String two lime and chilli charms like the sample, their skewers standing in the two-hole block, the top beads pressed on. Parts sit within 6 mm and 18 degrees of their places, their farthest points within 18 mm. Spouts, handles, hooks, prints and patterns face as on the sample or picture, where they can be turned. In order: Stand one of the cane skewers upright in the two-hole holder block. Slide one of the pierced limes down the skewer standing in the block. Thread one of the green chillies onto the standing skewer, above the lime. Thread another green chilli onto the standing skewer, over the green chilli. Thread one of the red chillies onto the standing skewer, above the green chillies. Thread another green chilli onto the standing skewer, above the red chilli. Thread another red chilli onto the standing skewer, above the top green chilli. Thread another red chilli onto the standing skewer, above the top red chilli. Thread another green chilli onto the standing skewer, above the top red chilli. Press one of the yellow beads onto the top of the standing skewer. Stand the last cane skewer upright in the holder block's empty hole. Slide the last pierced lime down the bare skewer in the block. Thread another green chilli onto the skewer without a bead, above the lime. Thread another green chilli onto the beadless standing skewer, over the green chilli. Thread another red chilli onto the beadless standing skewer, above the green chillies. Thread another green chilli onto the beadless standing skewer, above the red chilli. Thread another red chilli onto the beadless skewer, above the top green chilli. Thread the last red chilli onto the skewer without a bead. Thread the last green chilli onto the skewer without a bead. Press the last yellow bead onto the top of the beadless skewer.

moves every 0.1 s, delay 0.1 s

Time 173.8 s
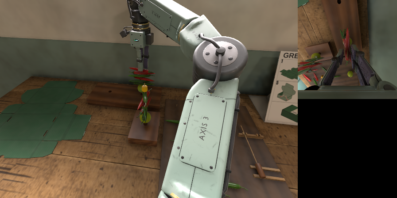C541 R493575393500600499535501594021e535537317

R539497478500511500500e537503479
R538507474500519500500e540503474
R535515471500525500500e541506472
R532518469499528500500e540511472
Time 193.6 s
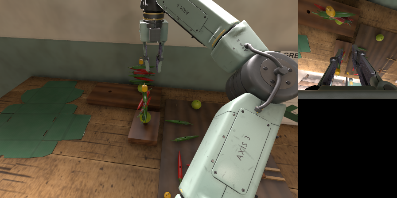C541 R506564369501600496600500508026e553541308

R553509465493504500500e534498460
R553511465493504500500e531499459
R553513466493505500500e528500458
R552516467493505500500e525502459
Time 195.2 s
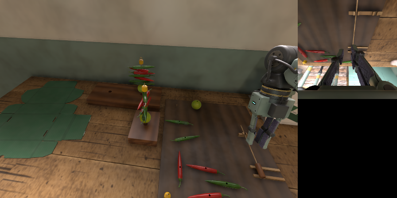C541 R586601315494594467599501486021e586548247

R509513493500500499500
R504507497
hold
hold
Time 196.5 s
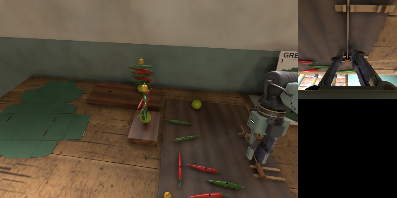C541 R589616313495594466599500486021e587551244

hold
R499500500500501500479
hold
hold
hold
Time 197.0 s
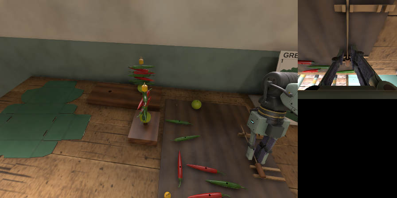C541 R589616312495594466599500485016e587552244

hold
hold
hold
hold
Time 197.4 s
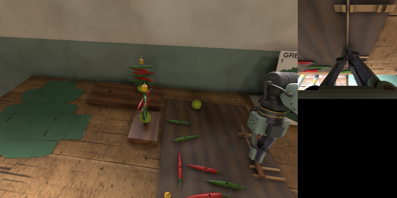C541 R589616313495594466599500485002e588552244

hold
hold
R500494500
R500487501
R500475501
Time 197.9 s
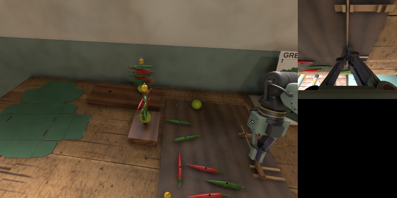C541 R589615313495594466599500485002e587551243

R498466503501499500500
R494462508504498499500e495487500
R490466513507497499500e497493500
R486471520511495499500e498495498
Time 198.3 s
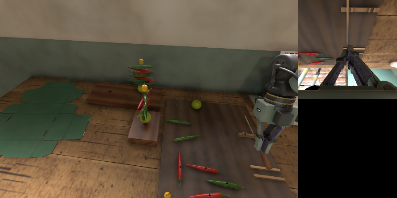C541 R588602314496595468599500487002e585546244

R484476524515493499500
R482479527516492499500e501502497
R482481526515493499500e503508500
R486487519511495500500
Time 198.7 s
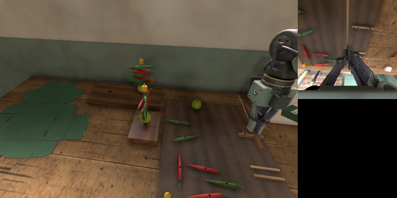C541 R580589326500600491600499498002e585546243

R491492512508497501500
R496496506
hold
hold
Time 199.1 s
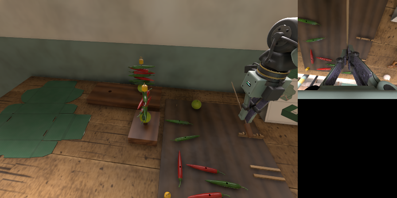C541 R577586330500600500600500502002e585546243

hold
hold
B500502499
B499506497
B498510495
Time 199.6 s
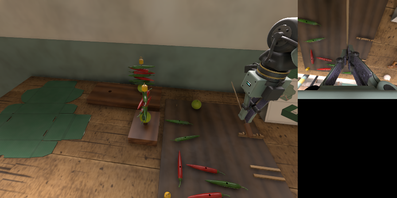C541 R577586330500600500600500502002e585546243

B497513493
B496517490
B496521488
B495524487
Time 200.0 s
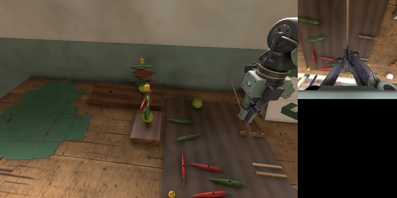C541 R577586330500600500600500502002e585546243

B495527485
B494530483
B494533481
B493536480
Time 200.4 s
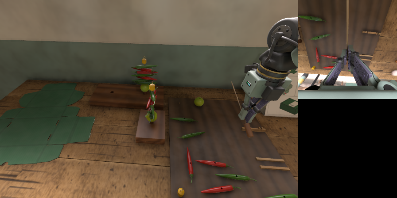C541 R577586330500600500600500501002e585546243

B493537480
B492539479
B492541477
B492543476
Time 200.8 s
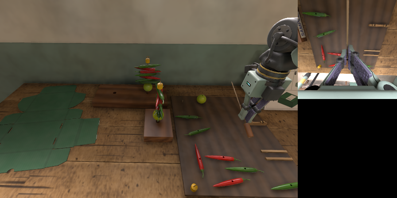C541 R577586330500600500600500502002e585546243

B492544475
R500500500500500499500 B492543476
B492544475
R500500500 B491545475
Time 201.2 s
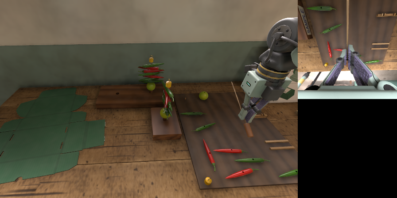C541 R577586330500600500600500502002e585546243

B491544476
B492543476
B493541477
B493540478
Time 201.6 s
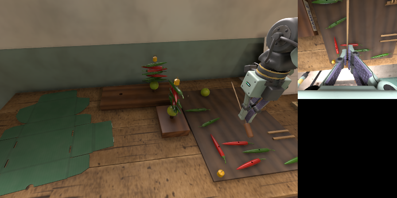C541 R577586330501600500600499501002e585546243

B492539479
B493537479
B493534480
B494532482
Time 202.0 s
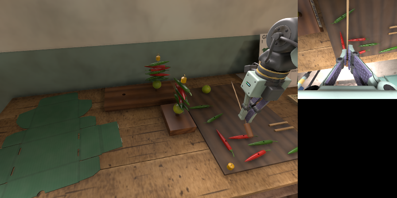C541 R577586330501600500600499501002e586546243

B494529484
B495526486
B496522488
B496519489
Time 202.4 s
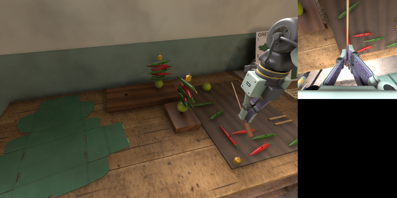C541 R577586330501600500600499502002e585546242

B497515491
R500500500 B497511494
B498507496
B499504498
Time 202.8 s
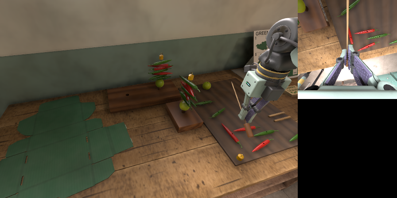C541 R577586330501600500600499501002e586546243

hold
hold
hold
hold
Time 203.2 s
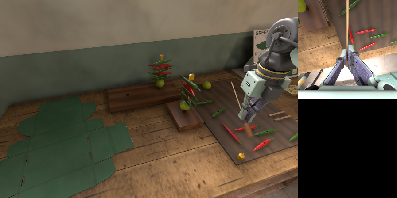C541 R577586330501600500600499501002e585546243

R499499500
R495497501502500500500
R488492501504500500500
R477485502507501500500
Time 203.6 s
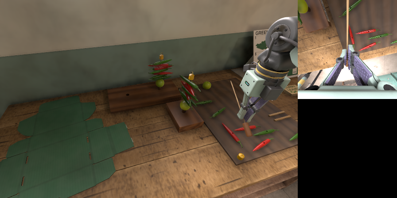C541 R575585331501600502600499501002e585546243

R467478503510501501500
R458473504512500501500
R450470506514501501500e501502501
R447470508515501501500e502504508
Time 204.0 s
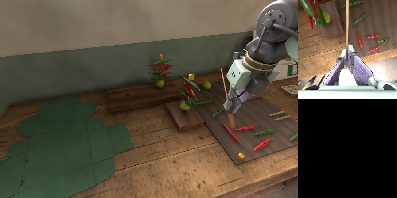C541 R559575332501598518600499500002e584543239

R446472511516501501500
R444475515517501501500e500498517
R444478518518501501500e500500524
R448484521518501501500e500502528
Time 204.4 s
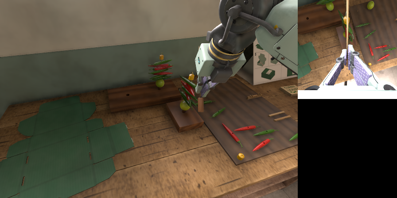C541 R535563338501591542600499498002e584543244

R451490524519501500500e499502531
R454496527520501500500e499505535
R459502530520501500500e497506537
R464510534520501500500e496510540
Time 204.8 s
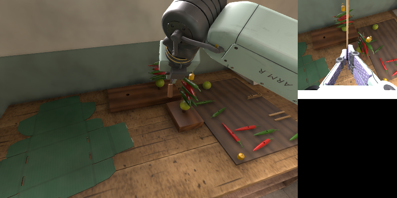C541 R514559349503575566600500496002e583543257

R468516536520501499500e494513542
R467522541519501499500e489507543
R468525543517501499500e486513549
R467526543517501499500e481521556
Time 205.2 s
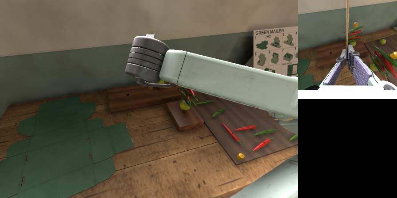C541 R500567365505554584600500494002e580546276

R466527542516501499500e477519554
R467524536512501499500e472511547
R468520529508500499500e471507540
R469517524
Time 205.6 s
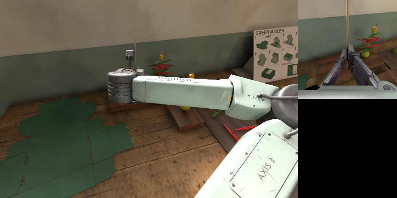C541 R485577382506536593600501493002e570553298

R471516522
R479512515
R487507509
R494503504
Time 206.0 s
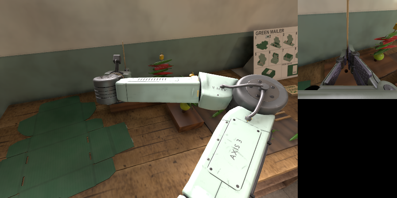C541 R473583389506534594600501493002e558555311

hold
hold
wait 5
R501507501
R501516501
